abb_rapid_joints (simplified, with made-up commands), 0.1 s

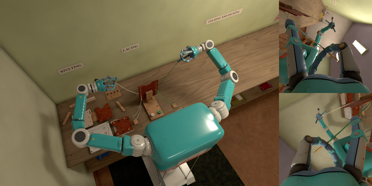R joints 53 65 -15 89 -33 75 15, 458 -239 461, -1 99 -13, -91 -6 -40, 0, tips 0 -6 111, 79 0 120, 0 7 111, -79 0 120. L joints 79 84 -66 89 0 68 -12, 462 250 460, 1 -99 -13, 91 -5 40, 0, tips 0 7 112, 87 0 116, 0 -6 111, -79 0 120. Torso joints 521. Base. Camera -244 330 1379, 51 -17 -84, -40 -92 -5
T_ROB_R: MoveAbsJ [53.0,64.7,-15.2,89.0,-33.4,74.5,14.8], v10, fine, tool0;
T_ROB_R: g_MoveTo 0.0;
T_ROB_R: Set_thumb [0.0,-5.6,111.2];
T_ROB_R: Set_index [78.7,0.0,120.0];
T_ROB_R: Set_middle [0.0,6.7,111.4];
T_ROB_R: Set_ring [-79.0,0.0,120.1];
T_ROB_L: MoveAbsJ [79.5,84.4,-65.7,88.7,0.0,67.9,-12.4], v10, fine, tool0;
T_ROB_L: g_MoveTo 0.0;
T_ROB_L: Set_thumb [0.0,6.8,111.9];
T_ROB_L: Set_index [87.1,0.0,116.1];
T_ROB_L: Set_middle [0.0,-5.8,111.2];
T_ROB_L: Set_ring [-79.3,0.0,119.8];
Set_torso [521.0];
Set_base [0.0,0.0,0.0];

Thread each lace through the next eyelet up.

T_ROB_R: MoveAbsJ [52.6,65.7,-11.9,89.5,-30.6,73.7,15.2], v200, fine, tool0;
T_ROB_R: Set_thumb [0.0,-1.7,108.2];
T_ROB_R: Set_index [78.8,0.0,119.9];
T_ROB_R: Set_middle [0.0,0.9,107.4];
T_ROB_R: Set_ring [-78.7,0.0,120.3];
T_ROB_L: MoveAbsJ [79.0,86.6,-63.1,89.3,3.5,68.5,-12.7], v200, fine, tool0;
T_ROB_L: g_MoveTo 0.5;
T_ROB_L: Set_thumb [0.0,2.7,108.8];
T_ROB_L: Set_index [87.1,0.0,116.3];
T_ROB_L: Set_middle [0.0,0.1,106.5];
T_ROB_L: Set_ring [-80.0,0.0,119.9];
Set_base [0.2,0.0,0.0];
